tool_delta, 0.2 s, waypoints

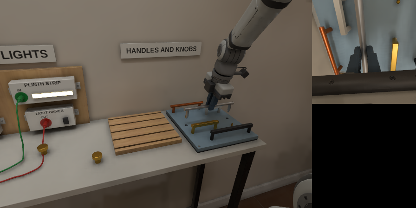R 219 321 666, -9 97 24, 31 26 -91, 11. Camera 412, 1 43 90, 100 -3 0

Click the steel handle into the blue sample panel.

R501505512501501500489
